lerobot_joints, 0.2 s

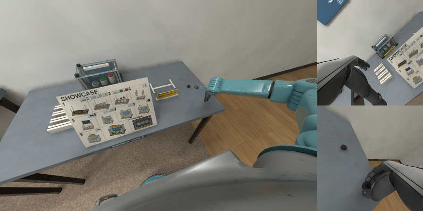R joints 63 69 -86 95 35 -68 102, 470 -497 851, 0 0 -100, 55 -83 0, 20, tips 15 27 124, 24 62 125, 6 62 125. L joints 67 70 -18 118 77 -105 34, 423 378 1213, 0 0 -100, -100 0 0, 96, tips 15 12 123, 21 -106 124, 4 -106 125. Torso joints 341. Base. Head -20 52. Camera 127 -25 1390, 58 -21 -79, -34 -94 0
{"right_j1.pos": 62.9, "right_j2.pos": 69.5, "right_j3.pos": -85.7, "right_j4.pos": 95.3, "right_j5.pos": 34.8, "right_j6.pos": -67.5, "right_j7.pos": 102.2, "right_grip.pos": 21, "right_thumb_x.pos": 15.3, "right_thumb_y.pos": 26.9, "right_thumb_z.pos": 124.1, "right_index_x.pos": 23.6, "right_index_y.pos": 61.6, "right_index_z.pos": 124.8, "right_middle_x.pos": 6.3, "right_middle_y.pos": 61.9, "right_middle_z.pos": 124.6, "left_j1.pos": 67.0, "left_j2.pos": 69.9, "left_j3.pos": -18.1, "left_j4.pos": 118.4, "left_j5.pos": 77.2, "left_j6.pos": -105.0, "left_j7.pos": 34.1, "left_grip.pos": 100, "left_thumb_x.pos": 15.2, "left_thumb_y.pos": 12.0, "left_thumb_z.pos": 123.1, "left_index_x.pos": 21.2, "left_index_y.pos": -105.7, "left_index_z.pos": 124.2, "left_middle_x.pos": 4.1, "left_middle_y.pos": -106.2, "left_middle_z.pos": 125.3, "t1.pos": 341.3, "forward.pos": 0.0, "left.pos": 0.0, "turn_left.pos": 0.0, "pan.pos": -19.9, "tilt.pos": 51.9}

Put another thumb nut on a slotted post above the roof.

{"right_j1.pos": 62.9, "right_j2.pos": 71.9, "right_j3.pos": -85.9, "right_j4.pos": 97.2, "right_j5.pos": 34.1, "right_j6.pos": -61.3, "right_j7.pos": 94.8, "right_grip.pos": 5, "right_thumb_x.pos": 16.5, "right_thumb_y.pos": 43.2, "right_thumb_z.pos": 119.9, "right_index_x.pos": 22.8, "right_index_y.pos": 52.6, "right_index_z.pos": 122.1, "right_middle_x.pos": 6.0, "right_middle_y.pos": 54.7, "right_middle_z.pos": 121.8, "left_j1.pos": 67.0, "left_j2.pos": 70.0, "left_j3.pos": -18.0, "left_j4.pos": 118.3, "left_j5.pos": 77.2, "left_j6.pos": -105.0, "left_j7.pos": 34.0, "left_grip.pos": 100, "left_thumb_x.pos": 15.2, "left_thumb_y.pos": 12.0, "left_thumb_z.pos": 123.1, "left_index_x.pos": 21.2, "left_index_y.pos": -105.7, "left_index_z.pos": 124.2, "left_middle_x.pos": 4.1, "left_middle_y.pos": -106.2, "left_middle_z.pos": 125.3, "t1.pos": 341.3, "forward.pos": 0.0, "left.pos": 0.0, "turn_left.pos": 0.0, "pan.pos": -19.8, "tilt.pos": 51.9}
